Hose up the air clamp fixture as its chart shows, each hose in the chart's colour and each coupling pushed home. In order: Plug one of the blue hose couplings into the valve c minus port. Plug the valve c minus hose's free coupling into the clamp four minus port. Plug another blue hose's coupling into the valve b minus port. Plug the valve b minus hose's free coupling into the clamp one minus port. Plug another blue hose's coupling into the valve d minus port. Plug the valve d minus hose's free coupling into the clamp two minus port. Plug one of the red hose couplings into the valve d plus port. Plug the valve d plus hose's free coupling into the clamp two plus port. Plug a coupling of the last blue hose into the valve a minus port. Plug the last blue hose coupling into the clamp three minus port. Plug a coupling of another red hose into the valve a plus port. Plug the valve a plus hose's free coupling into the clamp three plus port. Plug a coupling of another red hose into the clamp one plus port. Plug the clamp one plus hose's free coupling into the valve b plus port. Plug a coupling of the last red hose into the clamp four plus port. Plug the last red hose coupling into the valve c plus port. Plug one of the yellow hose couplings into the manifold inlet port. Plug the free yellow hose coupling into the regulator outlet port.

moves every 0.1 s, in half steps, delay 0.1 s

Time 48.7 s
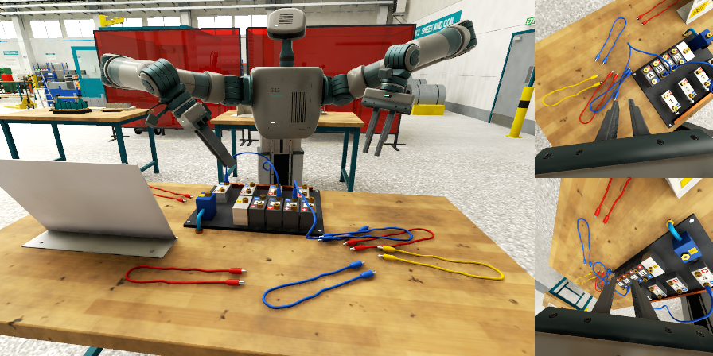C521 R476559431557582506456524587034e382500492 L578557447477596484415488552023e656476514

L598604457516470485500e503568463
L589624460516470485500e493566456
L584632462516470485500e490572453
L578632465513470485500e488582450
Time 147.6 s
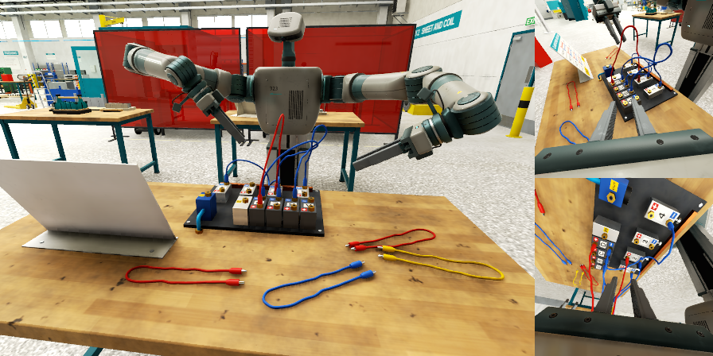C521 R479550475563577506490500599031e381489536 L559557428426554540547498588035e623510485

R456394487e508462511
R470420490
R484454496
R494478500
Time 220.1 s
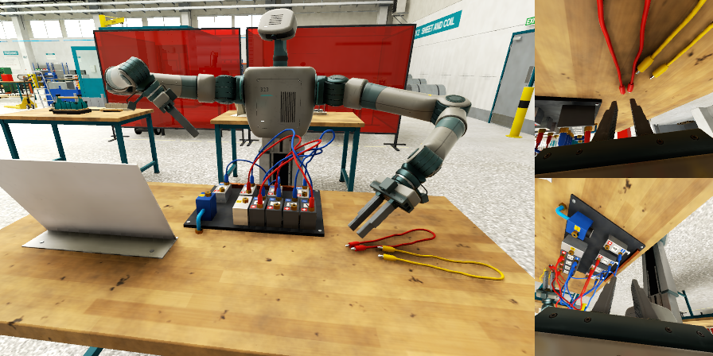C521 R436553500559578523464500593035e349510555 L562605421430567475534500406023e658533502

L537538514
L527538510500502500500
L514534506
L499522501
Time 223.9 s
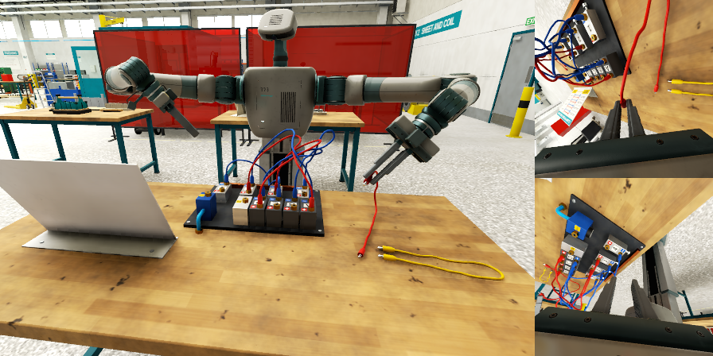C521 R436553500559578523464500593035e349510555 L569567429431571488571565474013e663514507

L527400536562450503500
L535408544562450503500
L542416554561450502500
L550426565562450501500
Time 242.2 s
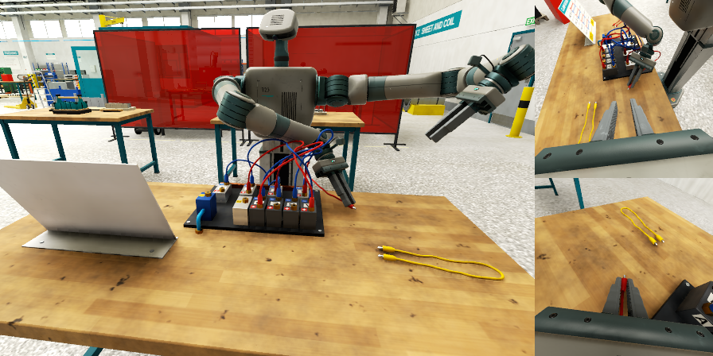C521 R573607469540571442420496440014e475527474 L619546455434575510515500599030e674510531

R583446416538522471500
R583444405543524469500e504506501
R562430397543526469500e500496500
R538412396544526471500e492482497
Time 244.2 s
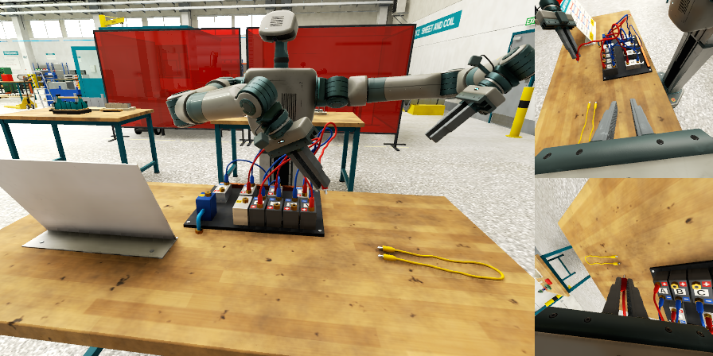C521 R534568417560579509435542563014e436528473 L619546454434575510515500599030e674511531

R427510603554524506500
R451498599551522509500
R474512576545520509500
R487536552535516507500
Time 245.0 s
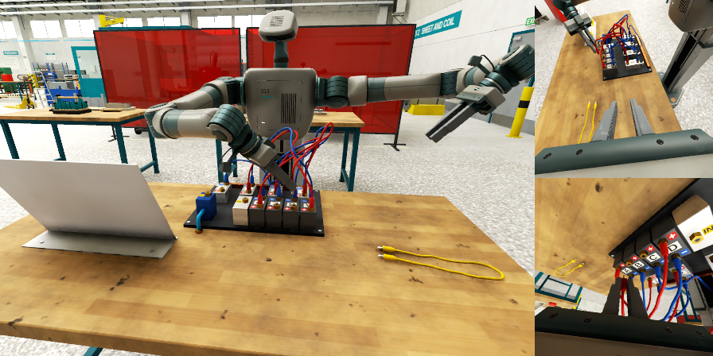C521 R519580439561573532452502588014e418538478 L619546454434575510515500599030e674511531

R508526520
R507512518
hold
hold
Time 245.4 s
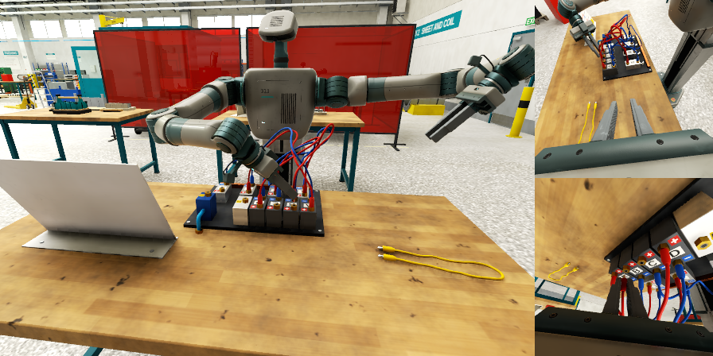C521 R520586442560573533452501588014e418541479 L619546455435575510515500599030e674511531

hold
R499502504500502500500
R500506506
R500512506501502499500
R499514504
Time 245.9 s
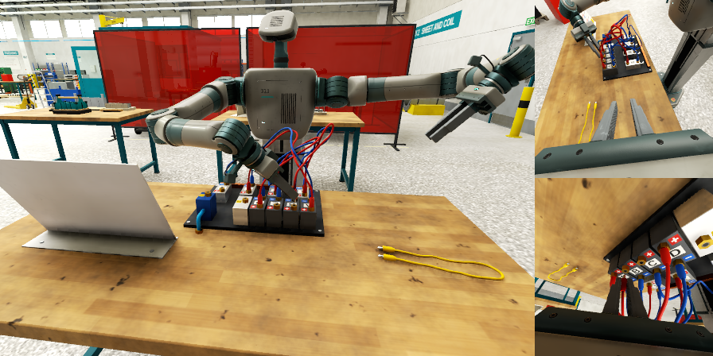C521 R520587442560573532452501588014e417542479 L619546454434575510515500599030e674511531

R497516503
R497514503
hold
hold
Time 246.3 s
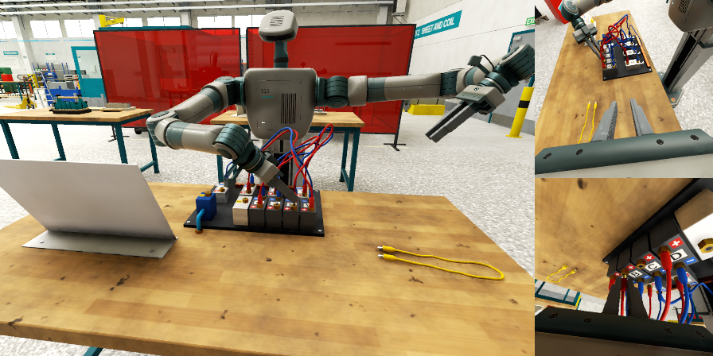C521 R521589443561572533453500588014e417544480 L619546455435575510515500599030e674511531

hold
hold
R499510501
R499514501
hold
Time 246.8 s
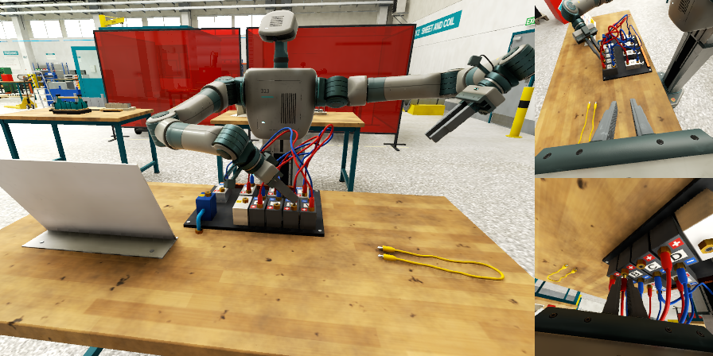C521 R520589443562572533453500588014e417544480 L619546455434575510515500599030e674511531

hold
hold
R500508503
R499502504
R499494504
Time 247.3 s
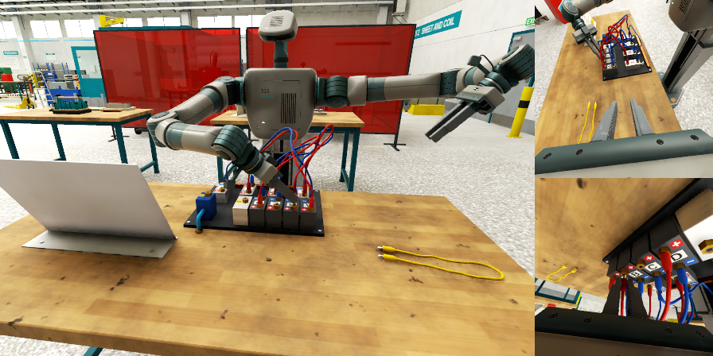C521 R520590443562571533452500588014e418544480 L619546455434575510515500599030e674511531

R499488504
hold
hold
R497494503
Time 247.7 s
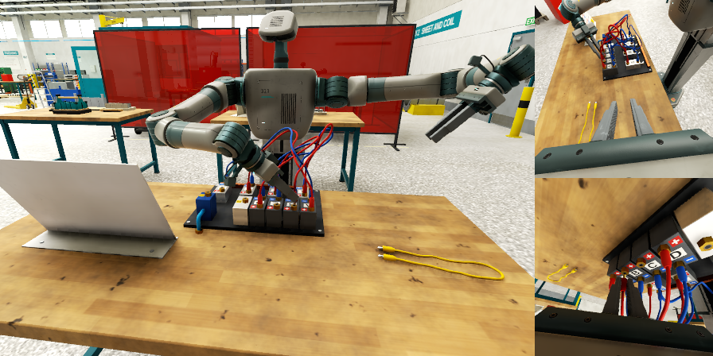C521 R521588443561572533453500588014e417543480 L619546454434575510515500599030e674511531

hold
hold
hold
R499502501
R500508500500500497500
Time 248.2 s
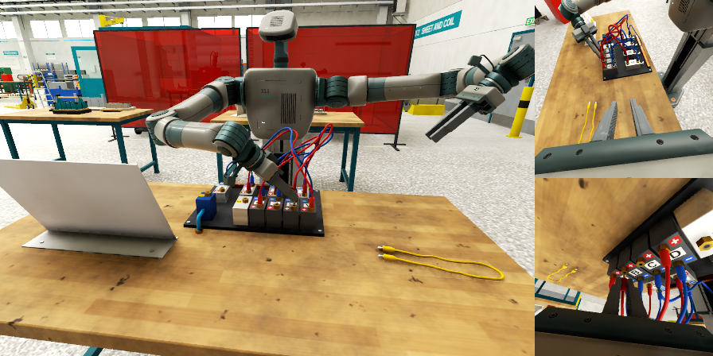C521 R520588443561572533453500588014e417543480 L619546454434575510515500599030e674511531

R500512500
R499512501
R499508501
hold
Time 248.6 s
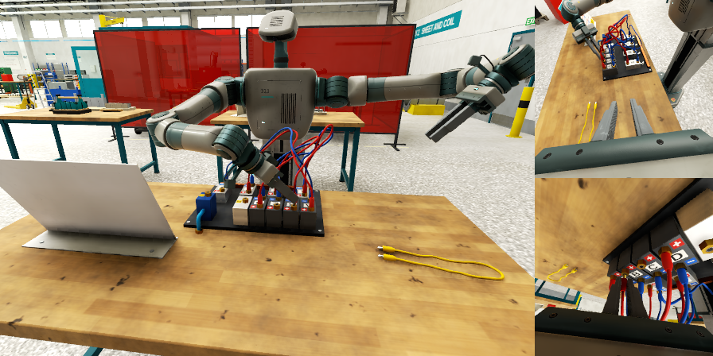C521 R521589443562571533452501588014e417544480 L619546455435575510515500599030e674511531

hold
hold
R499502501
R499498501
R499492501
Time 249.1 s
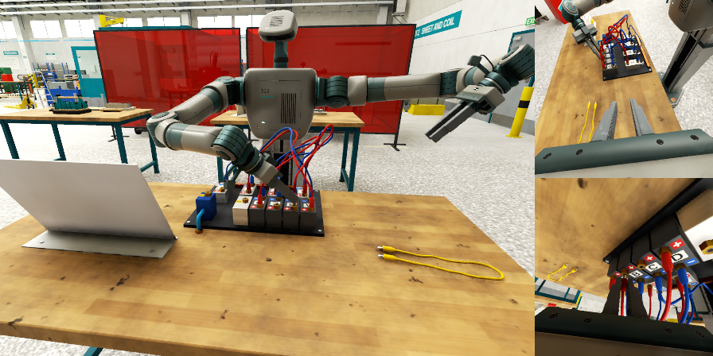C521 R521590443562571533452501588014e417544480 L619546455434575510515500599030e674511531

R499488501
R497486503
hold
hold
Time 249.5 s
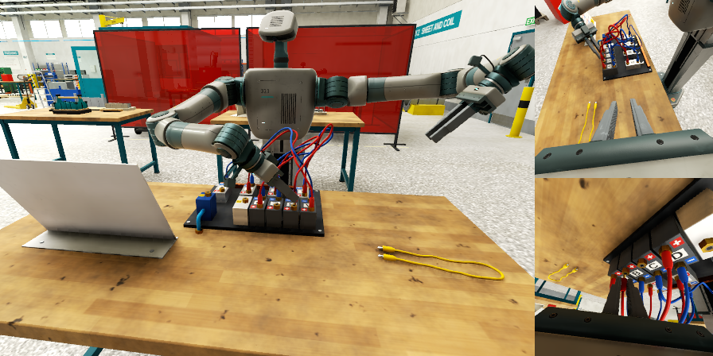C521 R521588442562572533453501588014e417543480 L619546454434575510515500599030e674511531

hold
hold
L476500496497510500504
L448504490496524501500
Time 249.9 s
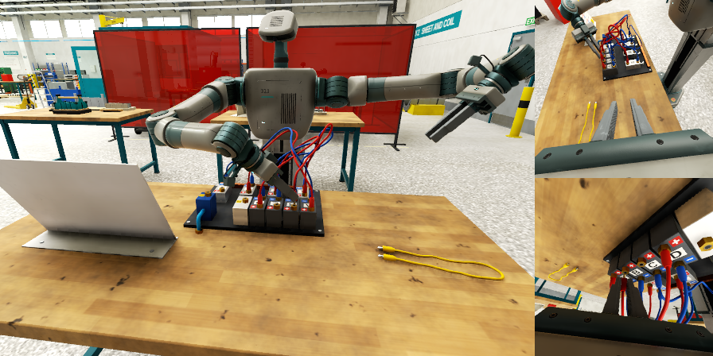C521 R520588442562572533453501588014e417543480 L619546454434575510516500599030e674511531

L410510479493540504500
L380516469491552506500
L360520464489560508500
L350522462487566513500e413468358
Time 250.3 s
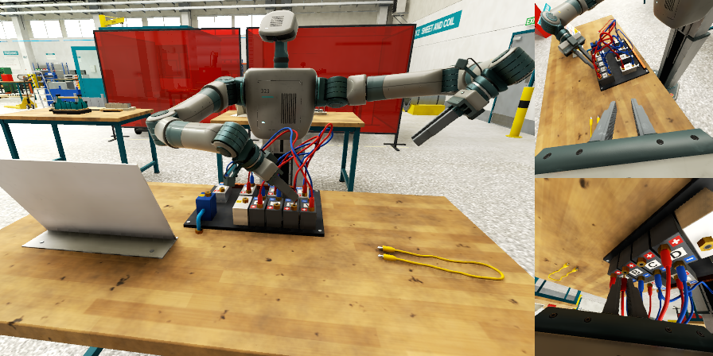C521 R520588442562572533453501588014e417543480 L603548450437574523539505592034e669507520

L348522462487566515500
L346522463489566520500
L349522463490564521500
L357524466491560523500
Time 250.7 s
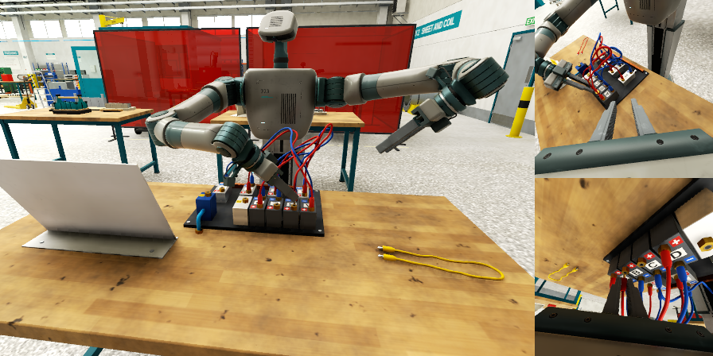C521 R520588442562572533453501588014e417543480 L578552443443570543571516569034e653503496

L381522474494548520500
L410518482496536516500
L448510493497520511500
L476504498497510506500
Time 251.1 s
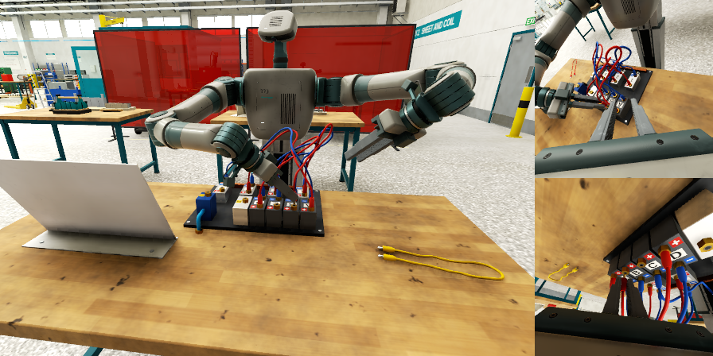C521 R520588442562572533453501588014e417543480 L558557438450566556585526545034e634506478

hold
R500498503
hold
hold
R497498503499500504500
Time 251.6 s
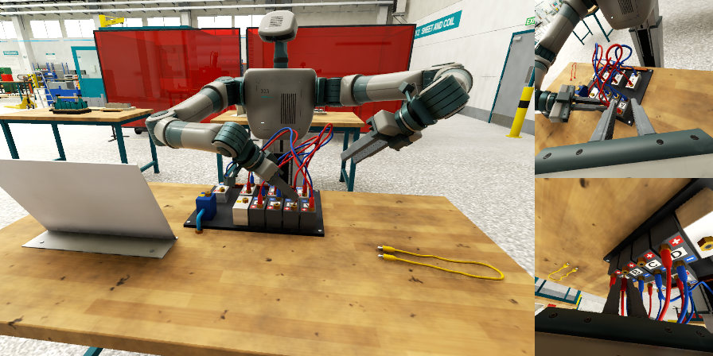C521 R521588442562572533453501588014e417543480 L557557438450566557586528543034e631507475

R499500504497500508500
R499502504497500508500
R500508503496500507500
R499510501
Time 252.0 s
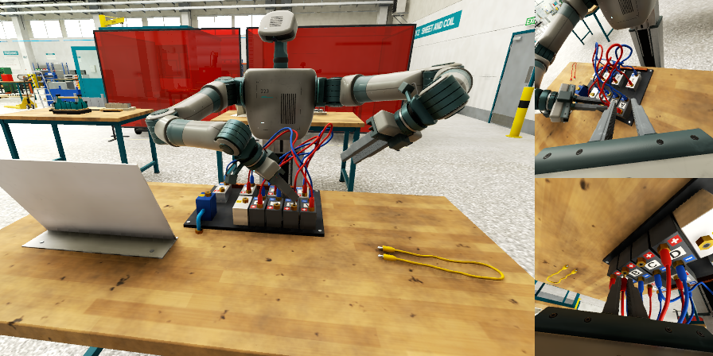C521 R521589443559575532453500588014e418542479 L557557438450566557586528543034e631507475

R499510501
hold
hold
hold
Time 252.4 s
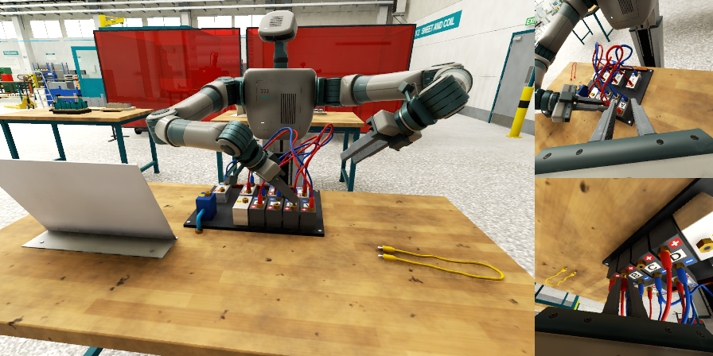C521 R520590443558575531452500588014e418542479 L556557438450566557586528543034e631507475

R500500503
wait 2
R500506503
R500510503
R500518503
R500522503
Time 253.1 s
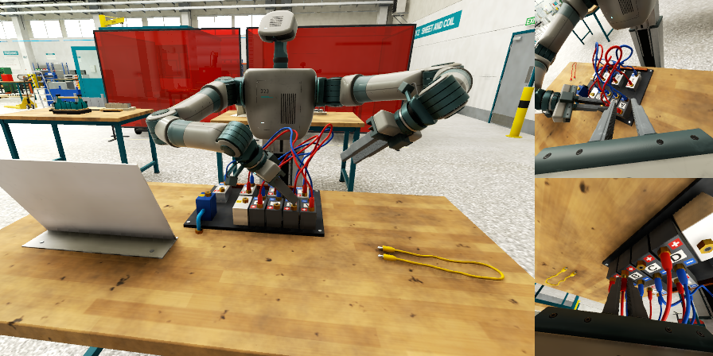C521 R520590443558575531452500588014e418542479 L557557438450566557586528543034e631507475

R500524503
R500526503
R500524503500502503500
hold
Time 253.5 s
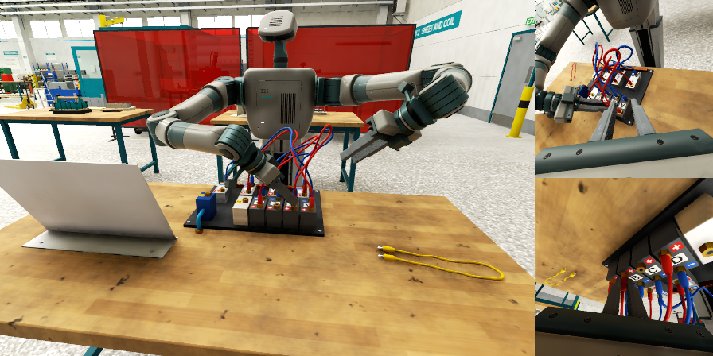C521 R520592443559575531453501588014e418543479 L556557438450566557586528543034e631507475

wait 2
R500506503
R500498503500500503510
R500496503500500503509
R500496503499500501500
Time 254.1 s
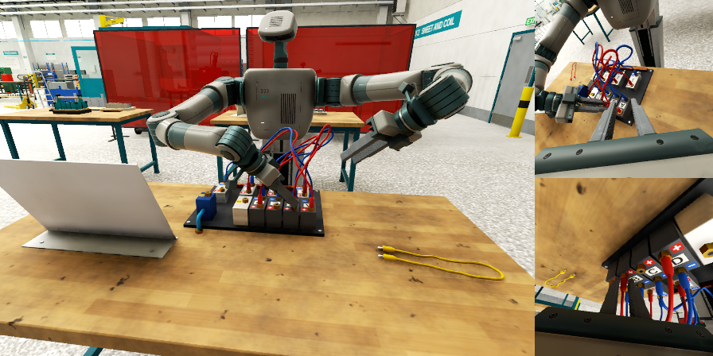C521 R520593443558575531453500588024e418544479 L557557438450566557586528543034e630507475

hold
R494494503 L497496506
R486482497
R475466488
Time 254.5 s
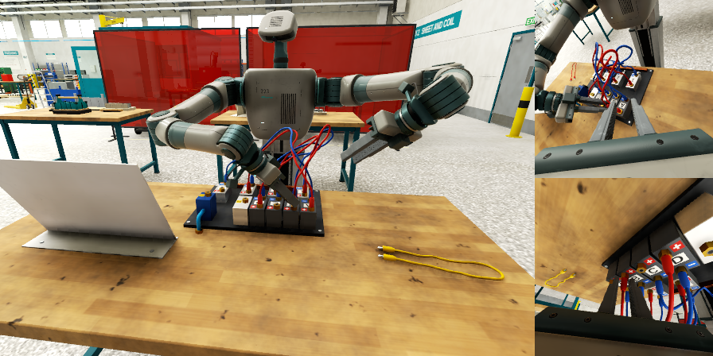C521 R520592443558576531453500588023e418543479 L557557438450566557586528543034e631507475

R458442480
R445424473497498500500
R435410471492496497500
R431404473484492496512
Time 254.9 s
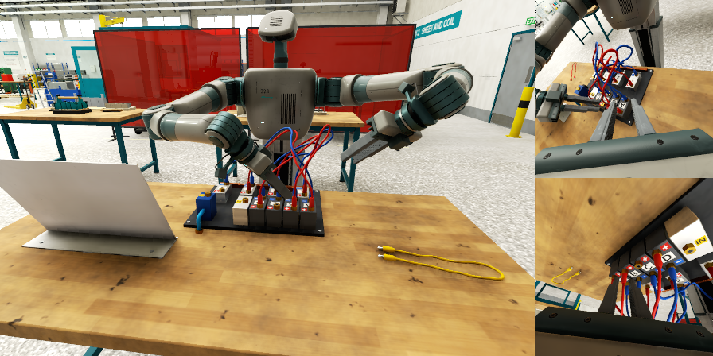C521 R513583438558576530453501588023e415538479 L557557438450566557586528543034e631507475

R425396481473486493500
R421394494463480491500
R411402515456476490500
R399416535452474491500
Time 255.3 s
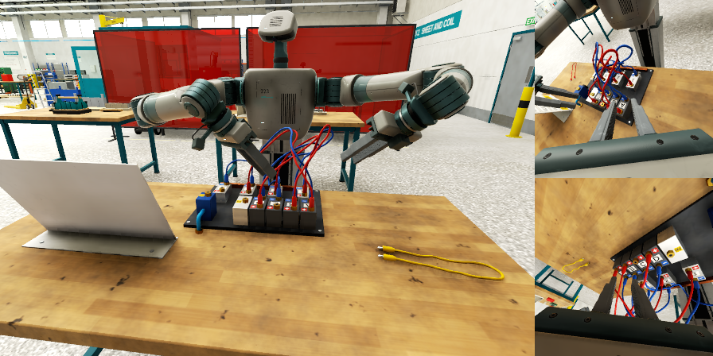C521 R501565435559578522446518582035e406529482 L557557438450566557586528543034e631507475

R382442551451474493500
R369464561452472494500
R359484568452472497500
R357492571452472497500
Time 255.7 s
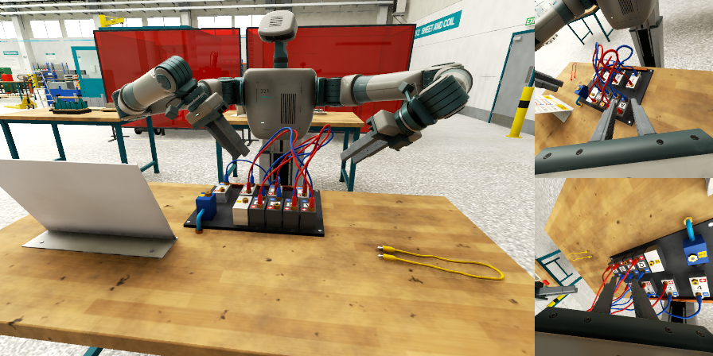C521 R481556444560580508435542564035e386525495 L556557438450566557586528543034e631507475

R357498571452472500500
R355498572453472501500
R357498571453472504500
R355498572452472505500
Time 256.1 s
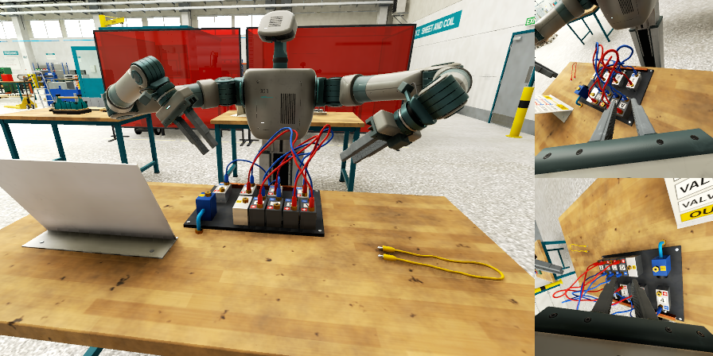C521 R456555455560580494427557537035e365528518 L556557438450566557586528543034e631507475

R355498572452472508500
R357498571452472511500
R359498571453472512500
R362504571453472512500
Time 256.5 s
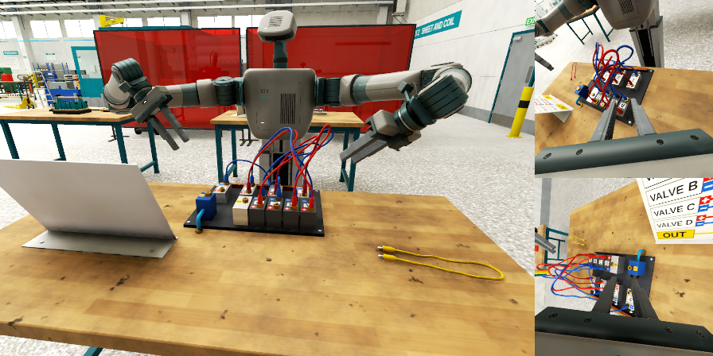C521 R430555468558579479420560507035e351528547 L556557438450566557586528543034e631507475

R369522567453474515500
R381546561452474517500
R396578554452474519500
R408602549453474521500
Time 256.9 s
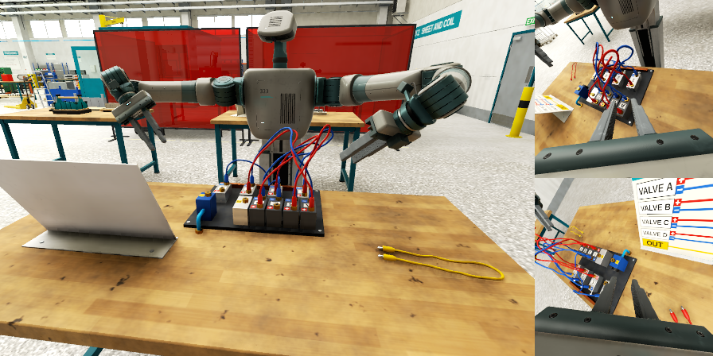C521 R408560479556576466417551478035e346522579 L556557438450566557586528543034e630507475

R415618545455476522500e513460602
R418624542453476524500e515472578
R420624542453478526500e514486562
R426618539455478528500
